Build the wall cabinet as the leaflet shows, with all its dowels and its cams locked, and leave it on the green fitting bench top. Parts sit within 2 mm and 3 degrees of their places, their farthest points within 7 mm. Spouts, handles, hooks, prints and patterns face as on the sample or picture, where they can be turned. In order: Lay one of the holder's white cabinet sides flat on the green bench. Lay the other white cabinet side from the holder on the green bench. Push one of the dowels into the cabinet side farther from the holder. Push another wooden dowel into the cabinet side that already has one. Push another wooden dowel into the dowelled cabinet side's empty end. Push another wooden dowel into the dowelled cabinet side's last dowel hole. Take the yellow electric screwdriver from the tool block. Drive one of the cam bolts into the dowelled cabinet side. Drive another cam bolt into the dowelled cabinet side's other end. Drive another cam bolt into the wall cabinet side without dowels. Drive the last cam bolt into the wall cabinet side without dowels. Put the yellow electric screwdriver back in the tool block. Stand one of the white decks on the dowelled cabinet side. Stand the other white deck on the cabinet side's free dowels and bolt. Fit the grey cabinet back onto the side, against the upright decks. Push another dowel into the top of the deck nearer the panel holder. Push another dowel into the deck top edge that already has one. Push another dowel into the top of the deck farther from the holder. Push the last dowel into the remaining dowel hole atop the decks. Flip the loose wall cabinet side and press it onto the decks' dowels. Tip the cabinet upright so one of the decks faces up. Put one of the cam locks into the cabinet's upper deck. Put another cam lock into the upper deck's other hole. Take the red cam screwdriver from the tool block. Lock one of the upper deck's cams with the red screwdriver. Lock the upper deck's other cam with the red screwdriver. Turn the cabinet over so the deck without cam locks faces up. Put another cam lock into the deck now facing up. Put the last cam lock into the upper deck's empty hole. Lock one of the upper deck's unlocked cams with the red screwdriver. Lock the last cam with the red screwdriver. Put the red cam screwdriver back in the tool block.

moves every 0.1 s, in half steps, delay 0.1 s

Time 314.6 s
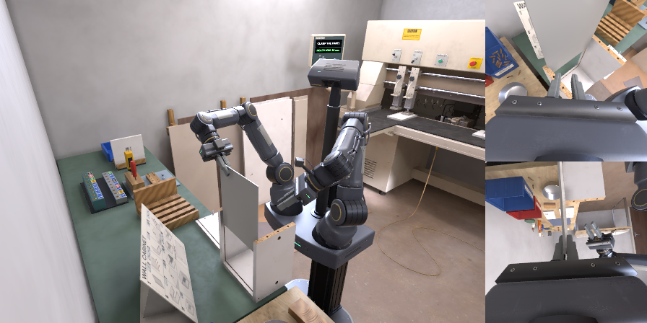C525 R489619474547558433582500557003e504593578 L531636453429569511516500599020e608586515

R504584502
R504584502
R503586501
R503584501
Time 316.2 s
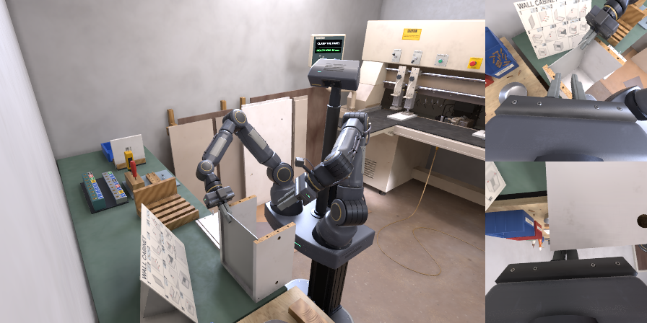C525 R489667473547558433582500557003e492602577 L531636453429569511516500599020e608586515

R502502503501500502515
R502500503
hold
R501494502
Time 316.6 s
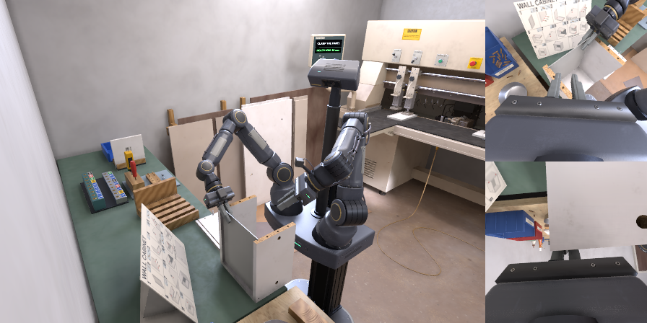C525 R489668474547559434582500557015e492601578 L531636453429569511516500599020e608586515

R498478508
R493460519
R484444538
R479434558
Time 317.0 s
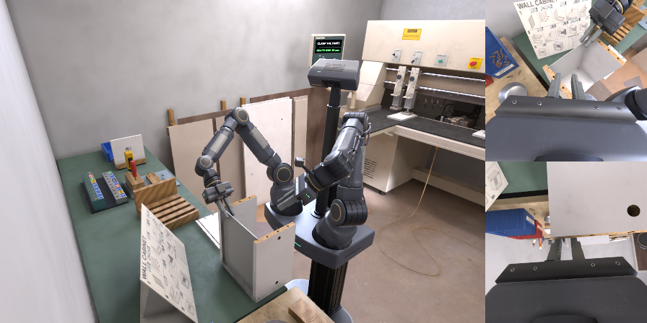C525 R488662476546559434582500557018e494600579 L531636453429569511516500599020e608586515

R482444580
R485462597500498500516
R487478605501496502500
R492492609503494505500
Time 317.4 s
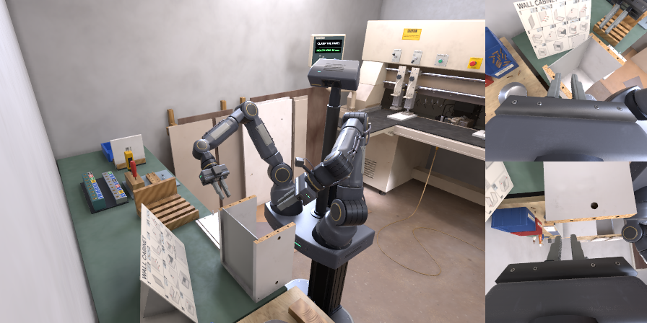C525 R483652495546559434582500558018e505594587 L531636453429569511516500599020e608586515

R503514607506490510500
R510538602511486514500
R515556599514480519500
R517564595515478524500
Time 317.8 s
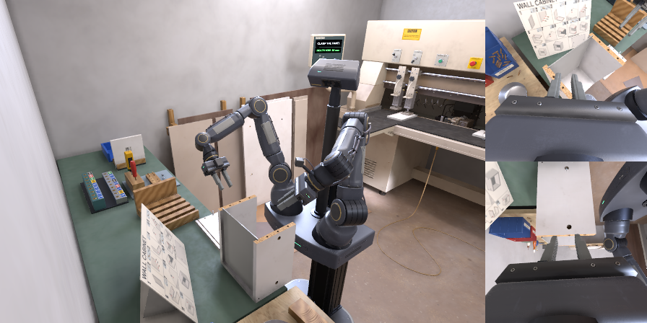C525 R484656517546566441577504564034e517590592 L531636453429569511516500599020e608586515

R518566593515478524500
R518568593517480523500
R519568594517478523500
R518566593515478524500
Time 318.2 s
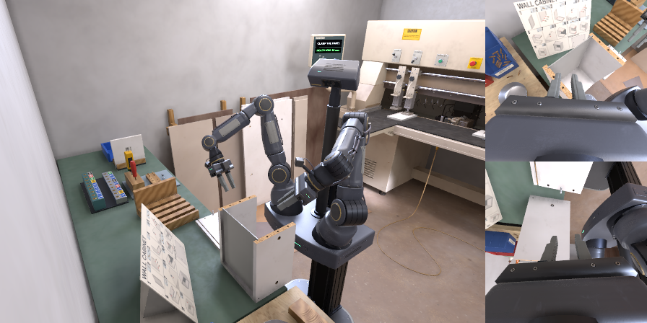C525 R487671537541580456565509576034e525587592 L531636453429569511516500599020e608586515

R517566591515480524500
R515566592518480524500
R515564592518478524500
R515564592515478524500
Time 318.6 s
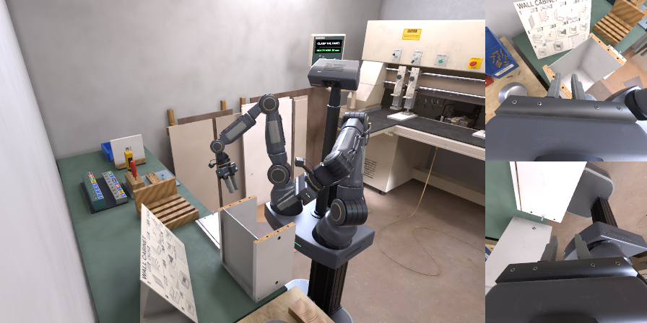C525 R490684555533589469552510585034e531586591 L531636453429569511516500599020e608586515

R516564594515480524500
R515562592517480523500
R514562590517480523500
R511562590515480524500
